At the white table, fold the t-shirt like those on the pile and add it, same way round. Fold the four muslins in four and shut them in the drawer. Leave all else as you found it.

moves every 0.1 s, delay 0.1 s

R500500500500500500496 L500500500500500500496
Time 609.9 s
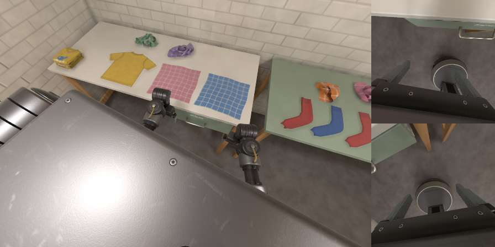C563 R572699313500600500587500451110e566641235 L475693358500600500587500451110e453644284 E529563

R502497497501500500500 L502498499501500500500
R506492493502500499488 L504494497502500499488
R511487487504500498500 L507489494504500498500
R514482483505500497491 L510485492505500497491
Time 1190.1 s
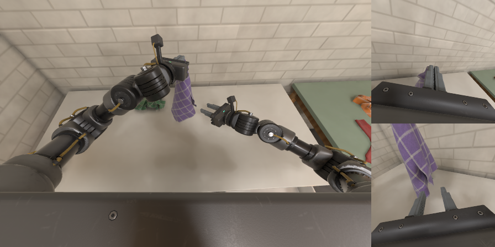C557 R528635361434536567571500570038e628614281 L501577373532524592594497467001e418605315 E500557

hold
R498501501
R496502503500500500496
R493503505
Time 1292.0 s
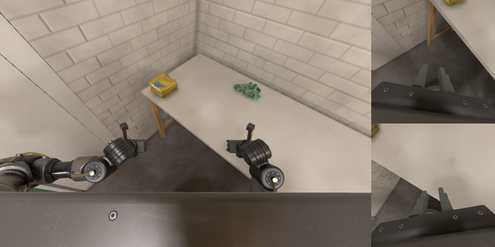C557 R563657324501583556600500499027e558645226 L450657325501583556600500500027e376612271 E500557

B544496421
L501499499 B542496424
B541497427
B538497431
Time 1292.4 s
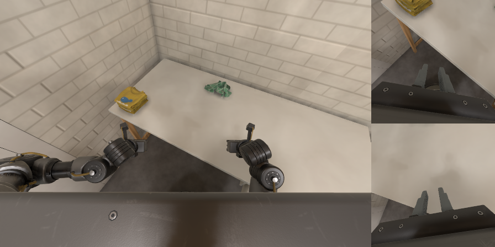C557 R562657325501583556600500499027e558645227 L450657325500583556600500500027e376612271 E500557

B535497436
B532497440
B529498448
B526498455
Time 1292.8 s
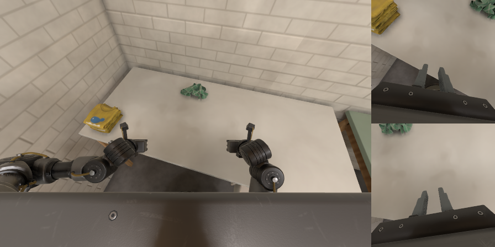C557 R562657324501583556600500499027e558645227 L450657325500583556600500500027e377612277 E500557

B522498461
R499499500 L499500499 B518498468
B513499476
L499499498 B509499483
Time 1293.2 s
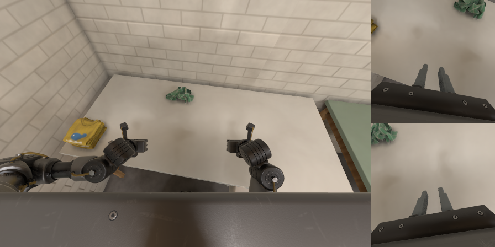C557 R562657324501583556600500499027e558645226 L450657325500583556600500500027e377612275 E500557

R499499499500499500500 B505499490
B505499496
B514499498
B528499499
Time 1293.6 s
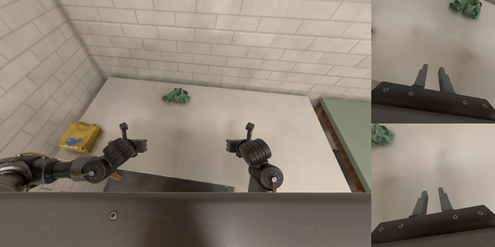C556 R562656326500583556600500500027e557645229 L450657326500582557600500500027e377612279 E500557

B542499504
B552500508
R500502504 B558500509
B557501508
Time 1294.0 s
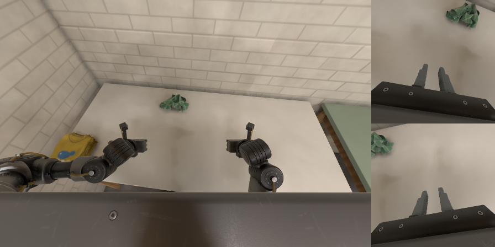C557 R562657325500583555600500500027e557644227 L449657325500583556600500500027e377612276 E500557

B553501507
B546501506
L500499498 B534501505
B519501504
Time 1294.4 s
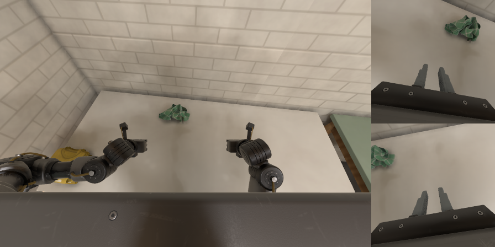C557 R562657324500583555600500500027e557644225 L449657325500583556600500500027e377612275 E500557

hold
hold
hold
hold
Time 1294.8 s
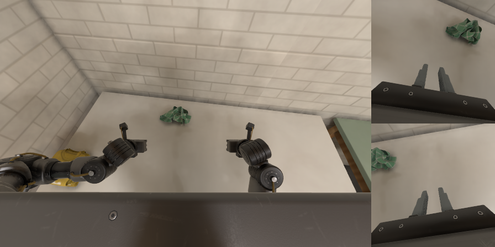C557 R562657325500583556600500500027e557645229 L449657325500583556600500500027e377612278 E500557

R501502503500500500500
hold
hold
hold
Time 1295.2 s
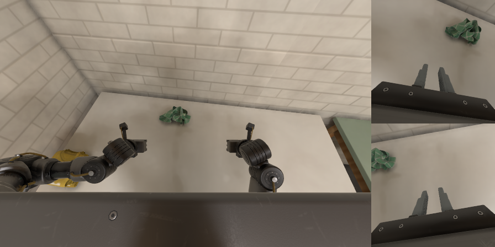C557 R562657325500583556600500500027e558644227 L449657325500583556600500500027e377612277 E500557

hold
hold
B501500500
B508500505
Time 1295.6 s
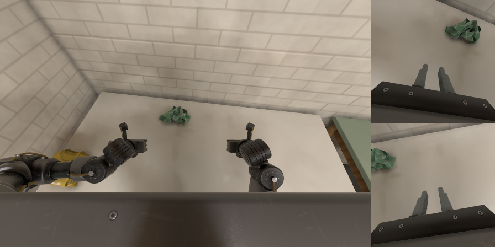C557 R562657325500583556600500500027e558644227 L449657325500583556600500500027e377612277 E500557

B522500513
B533501520
B533501520
B523500513
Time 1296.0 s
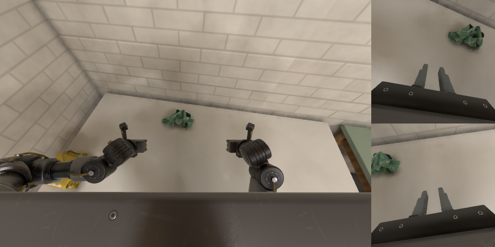C557 R562657325500583556600500500027e558645225 L449657325500583556600500500027e377612277 E500557

hold
hold
hold
hold
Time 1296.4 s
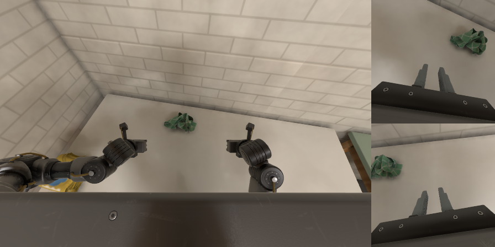C556 R562657326500583556600500500027e557645229 L449657326500582557600500500027e377612279 E500557

hold
hold
hold
hold
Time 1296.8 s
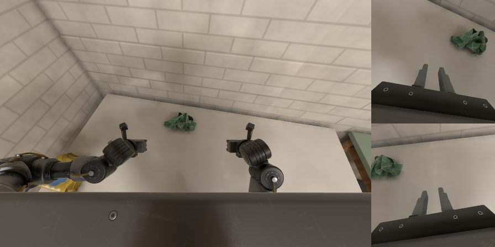C557 R562657324500583556600500500027e558644226 L449657324500583556600500500027e377611276 E500557

hold
hold
hold
R497501504500499500500
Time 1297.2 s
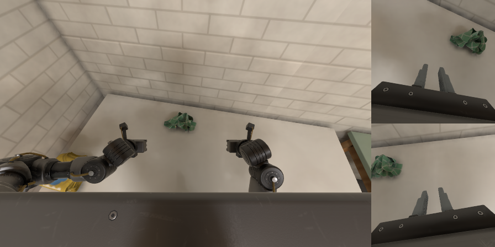C557 R562657325500583556600500500027e558645227 L449657325500583556600500500027e377612277 E500557

R491500510501496501500
R481500520503493501500
R469500532505489502500
R459501541506484502500
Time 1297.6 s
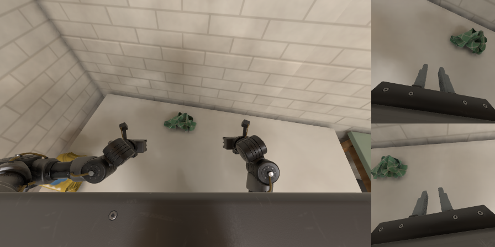C557 R557657331496581558600501507027e558645231 L449657325500583556600500500027e377612278 E500557

R447501546506480502500
R439500547507476501500e514499551
R434501544506474500500e513495558
R434503539505472500500e511490561
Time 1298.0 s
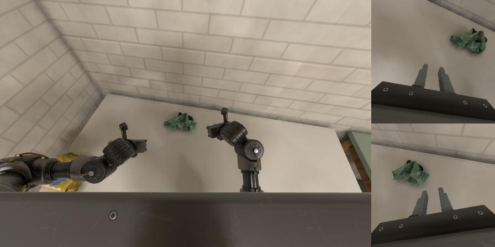C557 R531657352473575560592500540027e565645254 L449657325500583556600500500027e377612277 E500557

R437507533503472498500e512485562
R446511526500472497500e514479563
R459516520498473495500e516474563
R476519515496476493500e516470560
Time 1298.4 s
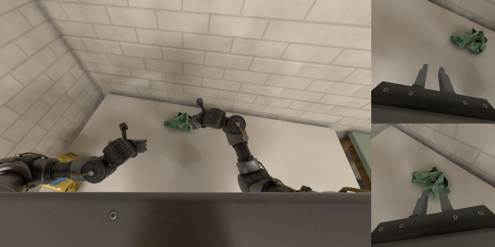C557 R508662363456576547569496572027e571637280 L449657325500583556600500500027e377612277 E500557

R492521512494480491500e516468556
R507520510492484490500e515465550
R518518510491488490500e514465544
R525513510491491491500e512467537
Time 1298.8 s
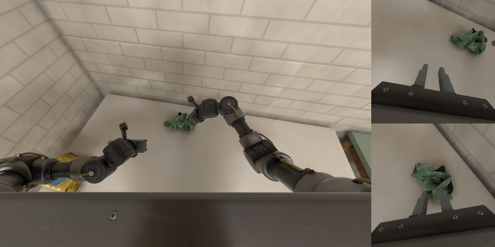C557 R509670368458586528549496587027e577624301 L449657325500583556600500500027e377612277 E500557

R528510508492494492500e511471530
R526506507493497493500e508476522
R521503505495499495500e506482516
R512501503497499497500e503489509
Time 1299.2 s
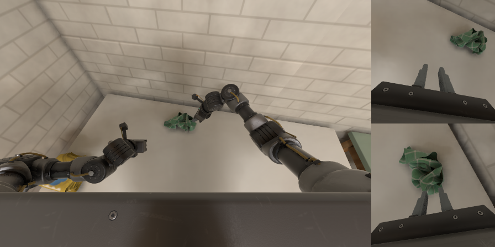C557 R519673371465592517544500590027e580613310 L449657325500583556600500500027e377612277 E500557

R506500501
hold
hold
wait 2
L502501502501502501500
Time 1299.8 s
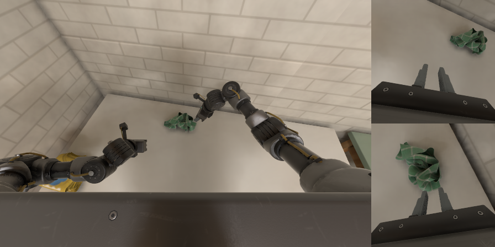C557 R521673372466593516543500590027e581612311 L449657325500583556600500500027e377612277 E500557

L506503506502505502500
L510505511503509503500
L515506515505512504500
L518507519508515506500e512512498
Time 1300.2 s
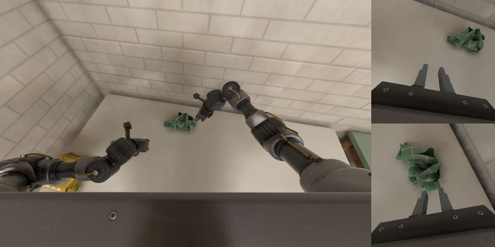C557 R521673372466593516543500590027e581612311 L453659329504580560599504488027e380615277 E500557

L520508523510518509500e514514497
L523510525511521511500e518517496
L525510527513522513500e520519496
L524510528514522515500e522520494
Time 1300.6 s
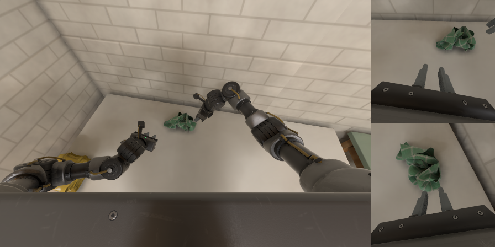C557 R521673372466593516543500590027e581612311 L463663339511571569590523463027e387621276 E500557

L523510527516522518500e524520493
L522510526517522520500e526520491
L521510525517520522500e527520490
L518510522517518523500e527519489
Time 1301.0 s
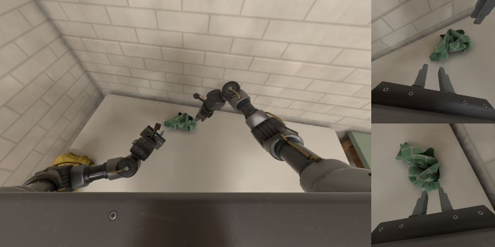C557 R521673372466593516543500590027e581612311 L471667349515560579568551448027e395628274 E500557

L516510519517517524500e527518488
L513510516516515524500e526516487
L511509512515512524500e525514487
L509509509513510522500e523512488
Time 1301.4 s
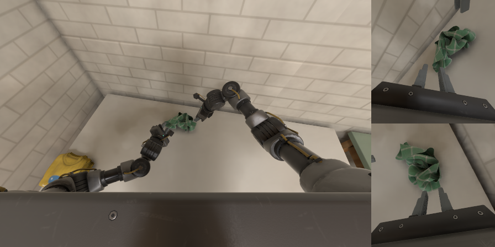C557 R521673372466593516543500590027e581612311 L477672358516544588529583453027e409636268 E500557

L507508507511508520500e520510489
L505508504509507518500e517508490
L504506503508505515500e514506492
L503505501506503511500e511505494
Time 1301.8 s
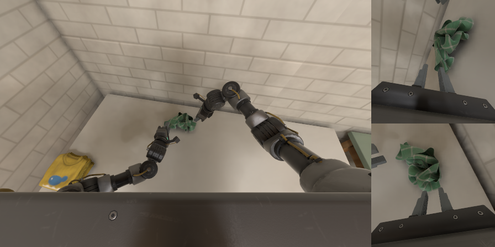C557 R521673372466593516543500590027e581612311 L480675360515537592504593462027e415639265 E500557

L501503501503502507500e507503497
L501501500
hold
hold
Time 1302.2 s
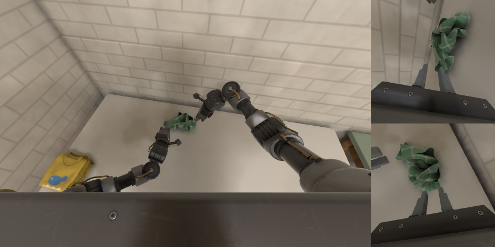C557 R521673372466593516543500590027e581612311 L480676360515534593495594466027e418640263 E500557

R499502500 L500501501
R499504501500500499500 L499503503
R499507501499499499500 L499504506
R498508502499499498503 L499505508
R497509502500498498500 L499506509
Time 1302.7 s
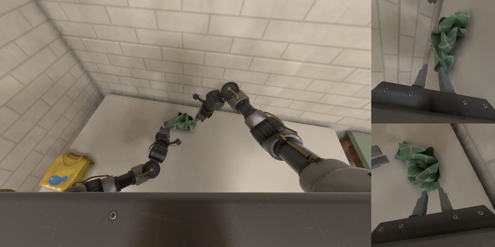C557 R521675372467593516543500590027e580612312 L480677361515535593495594466027e418640264 E500557

R497509501500498498500 L499506510
R499509500 L500505510
R499508501499499499500 L500505510
R499507501499499499500 L501505509
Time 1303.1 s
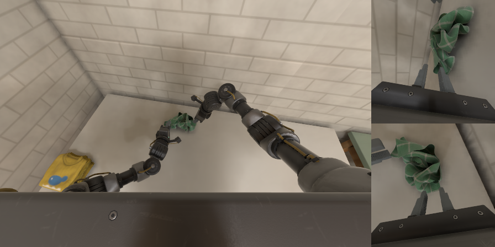C557 R520679373469594514541500591030e577611313 L480679365515534593495594466027e420640266 E500557

R499507501500499499500 L502504510
R499507500500499499500 L501504511
R499506500499498499500 L501504511
R499505501 L502503510
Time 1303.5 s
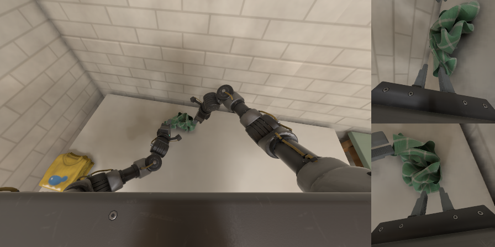C557 R519682373470594513539500592030e575611313 L480681370515534593495594466027e422640269 E500557

R499504501500499499500 L502502509
R500503500 L502502507
R500502500500499499500 L502501505
R500501499 L501501503
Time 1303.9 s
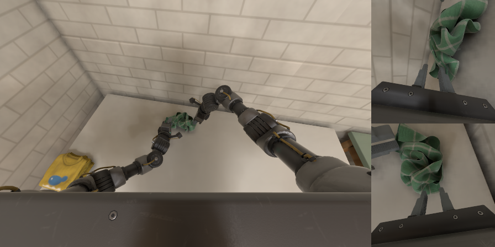C557 R519684373471595512538500593030e574610314 L481682373515534593495594466027e424639272 E500557

hold
hold
hold
R500503500 L499498498
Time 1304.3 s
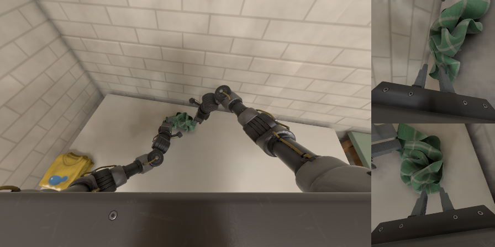C557 R519684373471595512537500593030e573610314 L481683374515535593495594466027e425639272 E500557

R499507500 L499496497
R498510500 L499495495501499500500
R498512500500501500500 L498494493
R499511500 L498492491
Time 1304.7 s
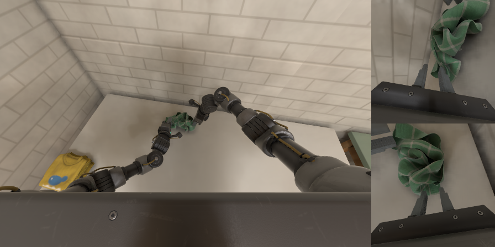C557 R518687373471595511537500593030e572610314 L481681373514534593495594466027e424639271 E500557

R499509500 L496491491
R499506501 L497492491
R499506500 L496492490
R499505500 L495492489
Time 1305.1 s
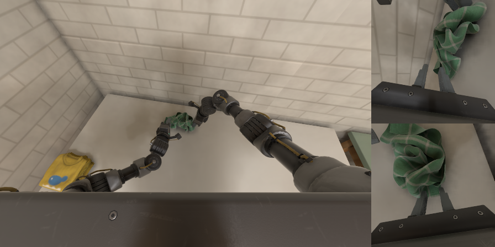C557 R518691373471595512538500593030e570610314 L479677368514534593495594466027e420640268 E500557

R499505500 L494492489
R499504500 L494492488
R499504500 L494493487
L494493488
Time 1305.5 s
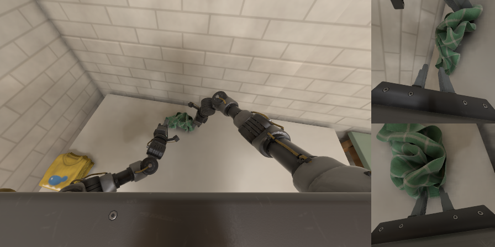C557 R517693373471595512538500593030e569610314 L477674364514534593495594466027e417639265 E500557

R500502500 L493493489
L494495491
L496497493
R500500500 L498498496
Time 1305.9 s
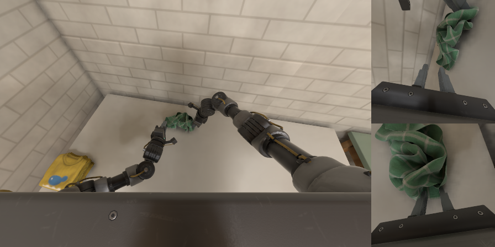C557 R517694373471595512538500593030e568610314 L475672360514534593495594466027e413639262 E500557

hold
hold
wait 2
R499502500
R499503500
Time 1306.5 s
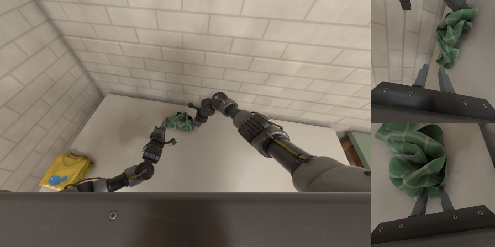C557 R517694373471595512538500593030e568610314 L474672359514534593495594467027e412639261 E500557

R499504500500500500497
R499504500500500500490
R500504500500500500505
R501504499500500500506
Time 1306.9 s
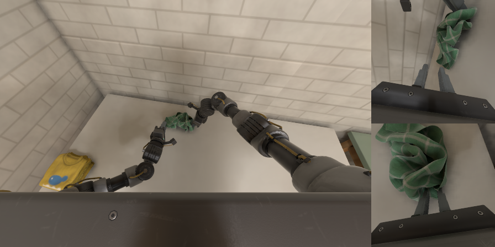C557 R517694374471595512538500593021e568610314 L474672359514534593495594467027e412639262 E500557

hold
hold
hold
R501504499499500499496
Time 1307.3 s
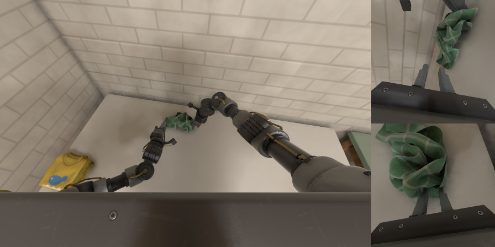C557 R517694374471595512538500593027e568610314 L474672359514534593495594467027e412639262 E500557

hold
hold
hold
R500505500500500500497
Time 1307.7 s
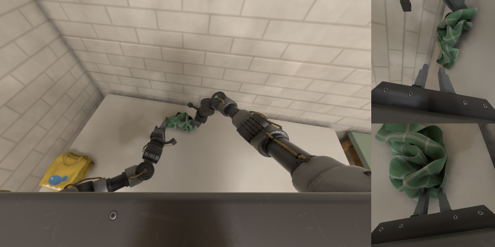C557 R517694374472595512538500593023e568610314 L474672359514534593495594467027e412639262 E500557

hold
R501504499
hold
R500505499500500500497
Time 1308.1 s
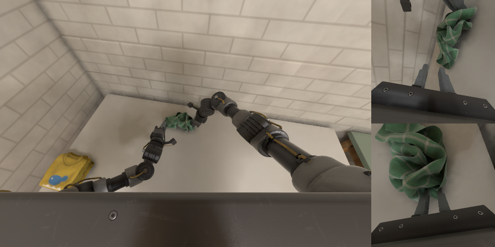C557 R517694374471595512538500593020e567610315 L474672359514534593495594467027e412639262 E500557

hold
hold
R501504499
R501505499499500499496
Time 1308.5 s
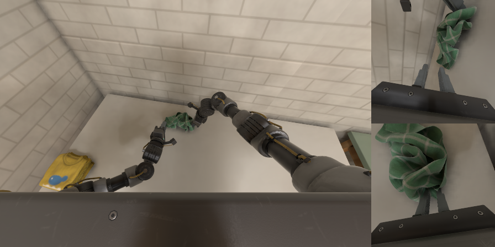C557 R517694374471595512538500593018e568610314 L474672359514534593495594467027e412639262 E500557

hold
hold
R501504499500500500500
R501505499500500500497
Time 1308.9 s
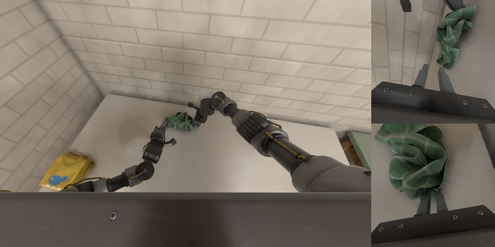C557 R517694374472595512538500593014e567610315 L474672359514534593495594467027e412639262 E500557

hold
hold
hold
R501505498499500500497
hold
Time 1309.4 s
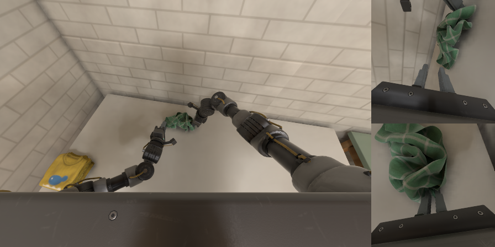C557 R517694374471595512538500593011e568610315 L474671359514534593495594467027e412639262 E500557

hold
hold
R501505499500500499497
hold
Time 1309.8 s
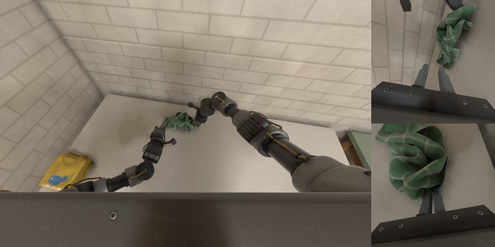C557 R517694374471595512538500592001e568610315 L474672359514534593495594467027e412639262 E500557

R500505498500500500506
hold
hold
hold
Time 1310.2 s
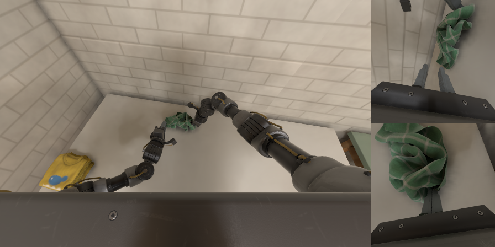C557 R517694374471595513538499592002e568610314 L474672359514534593495594467027e412639262 E500557

hold
R501504498
hold
R500505498
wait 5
R501504498
hold
R500505498
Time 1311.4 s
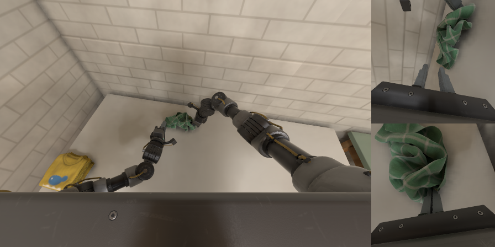C557 R517694374471595513538499592002e568610314 L474672359514534593495594467027e412639261 E500557

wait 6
R501504498
hold
R500505499
hold
hold
R500504498
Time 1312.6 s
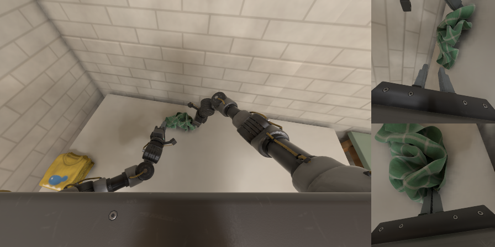C557 R517694374471595513538499592002e568610314 L474671359514534593495594467027e412639262 E500557

hold
hold
R500505498
hold
